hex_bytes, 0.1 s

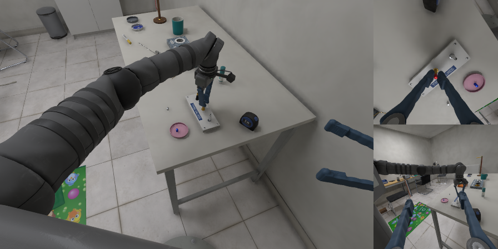R 304 343 205, -86 9 51, 51 -1 86, 124. L 76 574 578, 0 100 0, -54 0 -84, 9. Camera 640, 0 79 62, 100 0 0

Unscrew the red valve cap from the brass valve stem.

80080080080080080000080080080080980755CFF2
